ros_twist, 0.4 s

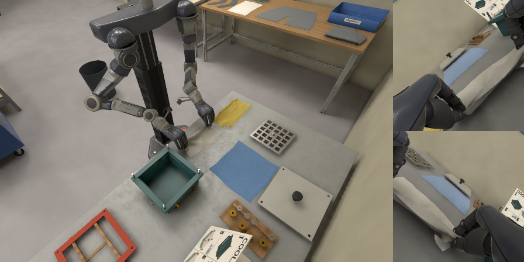R 442 -226 29, 40 7 -91, 90 17 41, 0, tips 15 42 126, 24 52 126, 4 52 127, -12 47 122, -27 49 109. L 441 -39 29, 40 -9 -91, -89 20 -41, 0, tips 9 -41 124, 18 -50 125, 4 -55 127, -12 -47 122, -28 -49 109. Base. Camera 976 -631 916, -47 44 -76, 73 68 -5

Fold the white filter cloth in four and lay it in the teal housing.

right_twist: {linear: {x: -0.019, y: 0.000, z: -0.009}, angular: {x: 0.00, y: -0.05, z: 0.00}}
right_gripper: {position: 0.000}
right_thumb: {thumb_x: 0.000, thumb_y: 0.000, thumb_z: 0.000}
right_index: {index_x: 0.000, index_y: 0.000, index_z: 0.000}
right_middle: {middle_x: 0.000, middle_y: 0.000, middle_z: 0.000}
right_ring: {ring_x: 0.000, ring_y: 0.000, ring_z: 0.000}
right_little: {little_x: 0.000, little_y: 0.000, little_z: 0.000}
left_twist: {linear: {x: -0.019, y: 0.000, z: -0.011}, angular: {x: -0.01, y: -0.03, z: 0.00}}
left_gripper: {position: 0.000}
left_thumb: {thumb_x: 0.000, thumb_y: 0.000, thumb_z: 0.000}
left_index: {index_x: 0.000, index_y: 0.000, index_z: 0.000}
left_middle: {middle_x: 0.000, middle_y: 0.000, middle_z: 0.000}
left_ring: {ring_x: 0.000, ring_y: 0.000, ring_z: 0.000}
left_little: {little_x: 0.000, little_y: 0.000, little_z: 0.000}
cmd_vel: {linear: {x: 0.000, y: 0.000}, angular: {z: 0.000}}
